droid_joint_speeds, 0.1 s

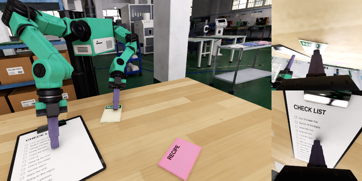R joints 12 109 -54 101 82 -44 40, 315 -611 19, 8 -28 -96, 50 84 -21, 0. L joints 71 -19 -117 70 34 -27 77, 381 -346 18, 26 -70 -67, 83 52 -22, 0. Torso joints 721. Camera 709 -825 336, -39 83 -39, 92 40 -6

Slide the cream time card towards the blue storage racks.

[-0.02, -0.04, 0.01, -0.02, -0.04, 0.00, 0.02, 1.00, 0.13, 0.42, 0.04, 0.43, 0.17, 0.02, -0.15, 1.00, 0.013]
